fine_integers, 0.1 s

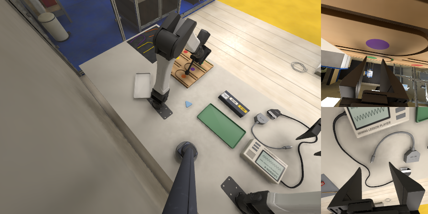R 401 -292 119, 0 3 -100, 2 100 3, 75. L 475 376 30, 72 5 -69, -7 100 0, 40. Camera -122 48 623, 26 34 -90, 79 -62 0
40079,-29229,11853,298,31398,399,7500,47539,37552,3034,-738,23317,381,4000

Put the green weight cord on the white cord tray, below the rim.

40079,-29228,11852,297,31398,400,7500,47540,37549,3034,-723,23318,423,4000
